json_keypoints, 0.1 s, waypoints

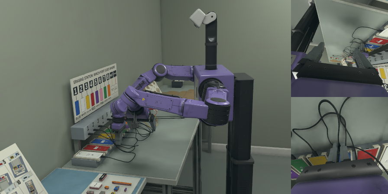R 570 59 53, 7 -2 -100, 21 98 -1, 11. L 397 330 240, -12 -56 -82, 98 -21 0, 94. Base. Camera 262 1574 691, 9 -97 -24, -100 -8 -5
{"right": {"points": [561.0, 61.2, 172.9, 566.4, 43.7, 53.3, 572.7, 73.8, 53.1]}, "left": {"points": [411.5, 397.7, 338.6, 452.5, 318.1, 240.5, 341.1, 342.3, 240.5]}, "base": [0.0, 0.0, 0.000]}

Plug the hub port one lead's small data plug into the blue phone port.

{"right": {"points": [572.2, 58.3, 173.8, 580.1, 46.0, 54.3, 584.2, 65.5, 54.2]}, "left": {"points": [412.4, 397.5, 338.2, 453.4, 317.9, 240.0, 342.0, 342.1, 240.1]}, "base": [0.3, 0.0, -0.001]}
